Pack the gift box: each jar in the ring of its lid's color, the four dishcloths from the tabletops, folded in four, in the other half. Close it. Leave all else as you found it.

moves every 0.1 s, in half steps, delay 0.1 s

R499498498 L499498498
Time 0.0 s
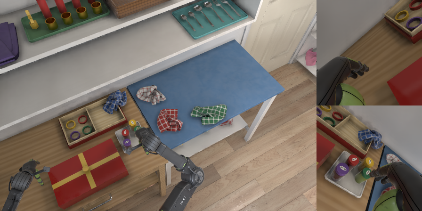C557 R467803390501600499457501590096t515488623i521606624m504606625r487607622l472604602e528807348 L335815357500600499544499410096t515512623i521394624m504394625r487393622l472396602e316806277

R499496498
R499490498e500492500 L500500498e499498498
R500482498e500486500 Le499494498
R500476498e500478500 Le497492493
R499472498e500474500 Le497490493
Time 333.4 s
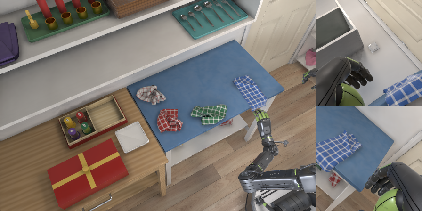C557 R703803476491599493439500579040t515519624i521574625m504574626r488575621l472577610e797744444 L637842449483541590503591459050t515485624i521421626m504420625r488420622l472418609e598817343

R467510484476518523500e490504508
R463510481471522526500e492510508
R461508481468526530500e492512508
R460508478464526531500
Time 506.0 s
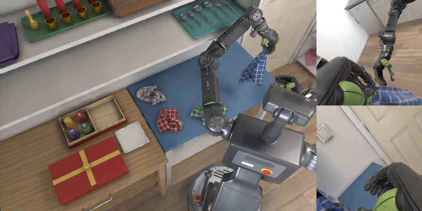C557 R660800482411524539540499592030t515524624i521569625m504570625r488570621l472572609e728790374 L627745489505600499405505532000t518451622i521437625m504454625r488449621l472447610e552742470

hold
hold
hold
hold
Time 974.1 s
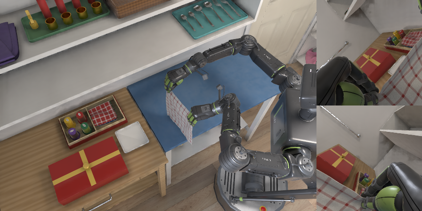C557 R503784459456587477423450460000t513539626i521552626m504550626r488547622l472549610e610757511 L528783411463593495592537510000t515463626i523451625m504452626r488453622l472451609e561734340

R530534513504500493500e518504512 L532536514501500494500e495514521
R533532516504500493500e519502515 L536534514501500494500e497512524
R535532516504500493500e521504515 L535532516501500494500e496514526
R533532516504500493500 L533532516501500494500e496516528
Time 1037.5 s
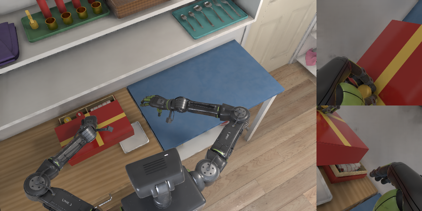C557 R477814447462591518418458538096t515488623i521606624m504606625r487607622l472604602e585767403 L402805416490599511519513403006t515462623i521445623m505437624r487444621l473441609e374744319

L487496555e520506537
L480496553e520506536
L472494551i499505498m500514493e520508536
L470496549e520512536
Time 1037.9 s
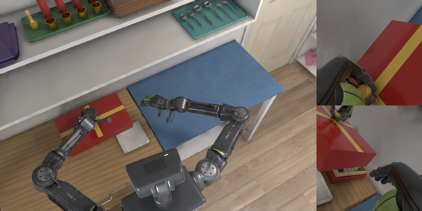C557 R477814447462591518418458538096t515488623i521606624m504606625r487607622l472604602e585767403 L398805428490599511518513403005t515462623i522446623m505437624r487444621l473441609e379745328

L472494551e522516536
L472496549500500500500e524520538
L472494549e527522541
L473496547e528526539
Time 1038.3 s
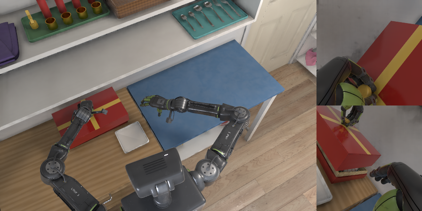C557 R477814447462591518418458538096t515488623i521606624m504606625r487607622l472604602e585767403 L392805440491599510518512402005t515462622i521445623m504437624r487444621l473441609e383748336

L476504540498500500500e530528538
L481510530497500497500t499486495r501503498e530526538
L488516518495500497500
L494520509493500496500
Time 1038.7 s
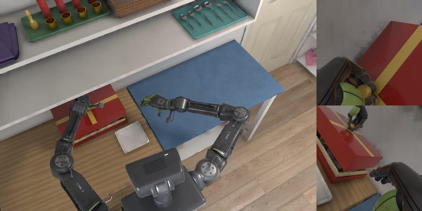C557 R477814447462591518418458538096t515488623i521606624m504606625r487607622l472604602e585767403 L387807448492599508518509402005t515462622i521445623m504437624r487444621l473441609e389754344

L498518501493500496500
L499512498
L500502498
L501498496500500500500
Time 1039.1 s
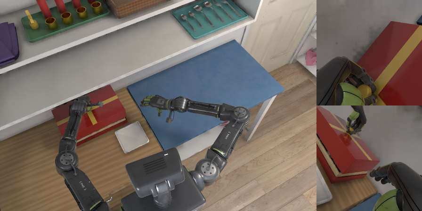C557 R477814447462591518418458538096t515488623i521606624m504606625r487607622l472604602e585767402 L387811449495600503518504402005t515462622i521445623m504437624r488444621l473441609e392758347

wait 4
L499494496
L497494495
hold
hold
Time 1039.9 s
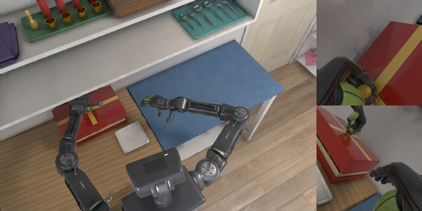C557 R477814447462591518418458538096t515488623i521606624m504606625r487607622l472604602e585767402 L386811449495600503518504402005t515462622i521445623m504437624r488444621l473441609e392758347

hold
L499496494
Li499505499m501515492r501503499
L499496494502502499500
L501496494
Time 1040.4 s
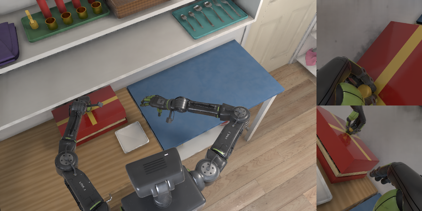C557 R477814447462591518418458538096t515488623i521606624m504606625r487607622l472604602e585767403 L386812448495600503518504402005t515462622i521445623m504437624r488444621l473441609e392758347

L499498494502502499500
L499498494500502498500
L499498494500504498500
L501498494
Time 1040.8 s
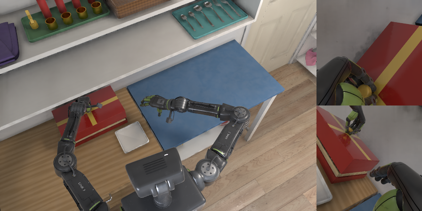C557 R477814447462591518418458538096t515488623i521606624m504606625r487607622l472604602e585767403 L386812448496600504517505402006t515462623i521445624m504438624r488444621l473441609e391759346

hold
hold
hold
L499494496502500499500
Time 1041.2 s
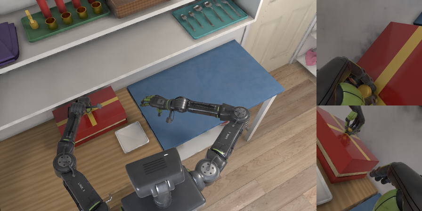C557 R477814447462591518418458538096t515488623i521606624m504606625r487607622l472604602e585767403 L386812448497600505516505401006t515462623i521445624m504438624r488444621l473441609e390759345

L499496496
hold
L501498496502502499500
L501498494
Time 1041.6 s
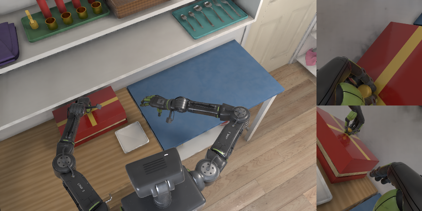C557 R477814447462591518418458538096t515488623i521606624m504606625r487607622l472604602e585767402 L386813448498600505516506401006t515462623i521445624m504438624r488444621l473441609e390759345

L499500494
L499500496
L499500496
L501502496
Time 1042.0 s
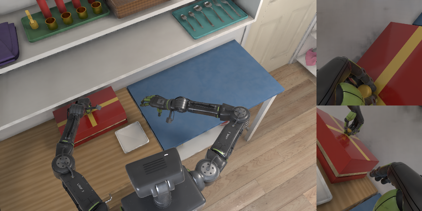C557 R477814447462591518418458538096t515488623i521606624m504606625r487607622l472604602e585767402 L386814447498600506515506401006t515462623i521445624m504438624r488444621l473441609e389760344

L499502496
L499502496
L499502496
L501504496
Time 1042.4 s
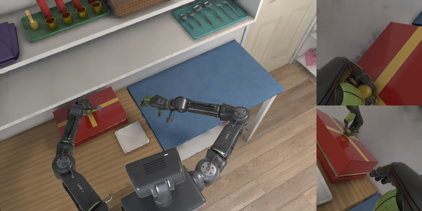C557 R477814447462591518418458538096t515488623i521606624m504606625r487607622l472604602e585767402 L386815447498600506515506401006t515462623i521445624m504438624r488444621l473441609e389761344

L501504496
L500502498
L499500498r500504498
L499500496
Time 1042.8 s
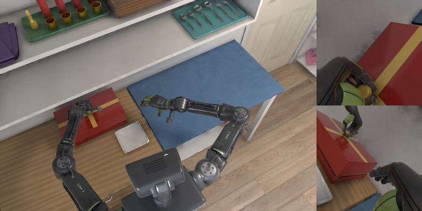C557 R477814447462591518418458538096t515488623i521606624m504606625r487607622l472604602e585767402 L386817447498600506515506401006t515462623i521445624m504438624r488444621l473441609e389762345

L499502496
L501502496
L501502496
L501502496
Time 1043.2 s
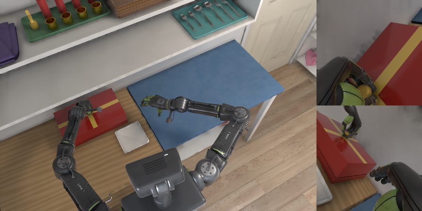C557 R477814447462591518418458538096t515488623i521606624m504606625r487607622l472604602e585767402 L386818447498600506515506401006t515462623i521445624m504438624r487445620l473441609e389762345

L499502496
L499500496
hold
hold
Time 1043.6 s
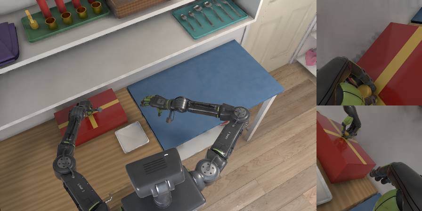C557 R477814447462591518418458538096t515488623i521606624m504606625r487607622l472604602e585767402 L386819448499600506515506401006t515462623i521445624m504438624r487445620l473441609e389763345

L501502496
L501504496
L499506496t500484494i499507497m501517491r501506498l500502500
hold
L499508496
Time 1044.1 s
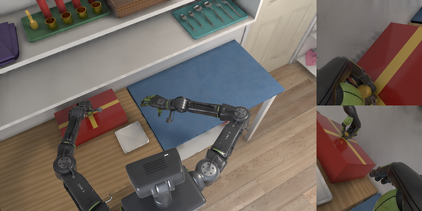C557 R477814447462591518418458538096t515488623i521606624m504606625r487607622l472604602e585767403 L386819448499600506515506401006t515462623i521445624m505438624r487444620l473441609e389763345

hold
L499510496
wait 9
Lt500492498i500504499m499509496r501503499
Lt500499500i500501500m500501500r500501500
Lt500502500i500498500m500498500r500498500l500498500
L499508496t500505500i500496500m501496500r500496500l500495500
L499506496500500500500t500514501i500487500m500490500r500488500l499485500
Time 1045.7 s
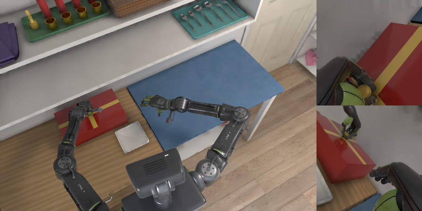C557 R477814447462591518418458538096t515488623i521606624m504606625r487607622l472604602e584767403 L387819447499600506515507401007t515462622i521443625m506436625r487444621l473443609e389764345

Lt500532502i500471500m500480500r499473500l499477501
L499504496t501548500i499459499m499468500r501460499l499471499
L499504494t501561494i500465500m499472502r501468501l500469493
L499508494t502552489i500481500m499478500r501475500l501481494
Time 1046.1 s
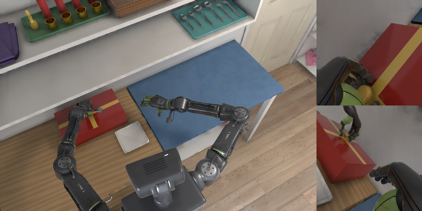C557 R477814447462591518418458538096t515488623i521606624m504606625r487607622l472604602e584767403 L387819448499600507515507401050t515481624i521416625m506416625r486418622l471419611e389763345

L499506496t502532488l501490495
Lt502513492i500498499m499495499l500493496
L499494496t499490505
L499492496t497482509
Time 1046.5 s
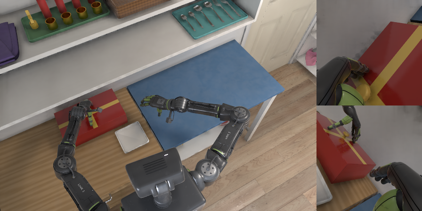C557 R477814447462591518418458538096t515488623i521606624m504606625r487607622l472604602e585767403 L386820447499600506515506401096t518532613i521397625m505395625r487393622l473401605e389764345

L499492496t497481509
L500492498l499496498
L500488498
L500484498
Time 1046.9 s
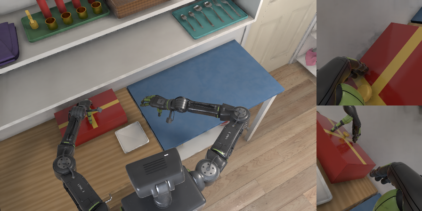C557 R477814447462591518418458538096t515488623i521606624m504606625r487607622l472604602e585767403 L386819447499600506515506401096t515513622i521394624m504394625r487393622l473399604e389763345

L499480496
L499478496
L499474496
R501496494 L502470490504498499500
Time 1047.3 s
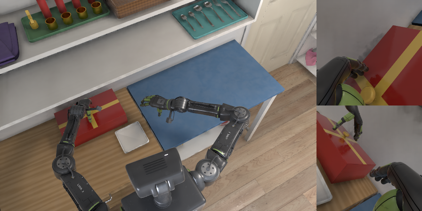C557 R477814447462591518418458538096t515488623i521606624m504606625r487607622l472604602e585767403 L386815447499600506515506401096t515512623i521394624m504394625r487393622l472396602e389761344

R504494491499500498500 L502468482508498500500
R507490487499502498500 L503468470508498502500
R509488486499504498500 L502470457506496501500
R510488484499504498500 L503478443e464472451
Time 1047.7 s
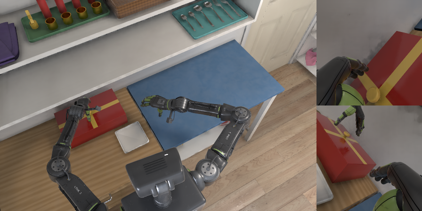C557 R478813446463591517417459539096t515488623i521606624m504606625r487607622l472604602e586766402 L387809444498599511516511402096t515512623i521394624m504394625r487393622l472396602e385757340

R510488482499504496500 L503486433e464472444
R512486482497504495500 L503492425e463480440
R515484481497504495500 L502492418500498498500e463482436
R515484479497506495500 L502492410
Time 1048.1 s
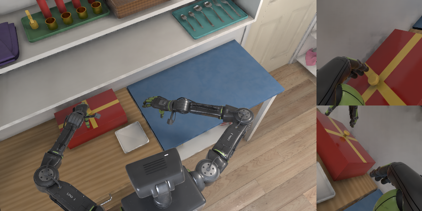C557 R481811443466592517418462542096t515488623i521606624m504606625r487607622l472604602e588766400 L388806431497599512517512402096t515512623i521394624m504394625r487393622l472396602e376751328

R515484479497506495500 L503490406498498500500
R515484479497506495500 L503490406
R517484479497506495500 L503490408
R517484479497506493500 L503492406498498500500e479496421
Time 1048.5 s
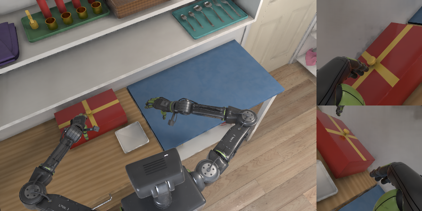C557 R484808439469594516418465546096t515488623i521606624m504606625r487607622l472604602e591765397 L389804412498599512519513403096t515512623i521394624m504394625r487393622l472396602e369749311

R517484479497504493500 L503490408
R517484479499504496500 L502490410
R515484481499506496500 L503492415496498499500
R514486483497506495500 L504492421
